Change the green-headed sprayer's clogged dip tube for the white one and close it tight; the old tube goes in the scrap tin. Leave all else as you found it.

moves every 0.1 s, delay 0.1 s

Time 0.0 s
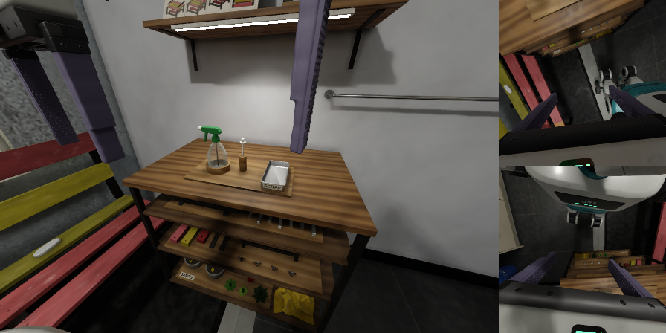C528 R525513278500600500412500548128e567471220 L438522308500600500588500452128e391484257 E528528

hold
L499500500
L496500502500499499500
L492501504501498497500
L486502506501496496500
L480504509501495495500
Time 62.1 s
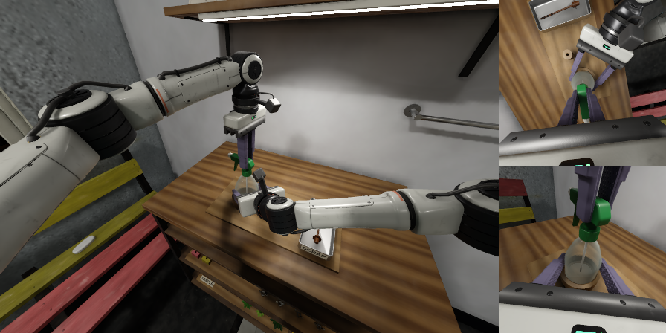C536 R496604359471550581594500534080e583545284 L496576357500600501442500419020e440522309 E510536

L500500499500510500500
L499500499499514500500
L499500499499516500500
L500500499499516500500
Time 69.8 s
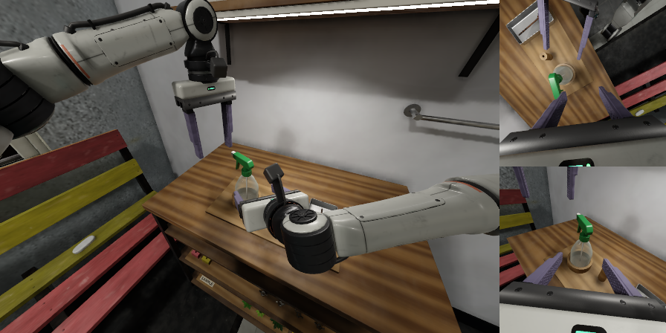C536 R503583335478550584597499526099e591533281 L475557349500600500423500436080e419511303 E510536

hold
hold
hold
hold
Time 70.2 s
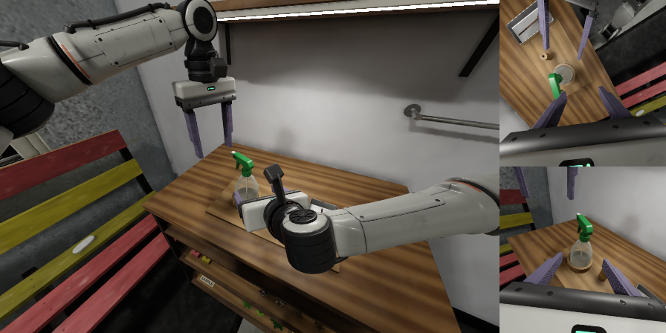C536 R503583335478550584597499526099e591533281 L475557349500600500423500436080e419511303 E510536

done
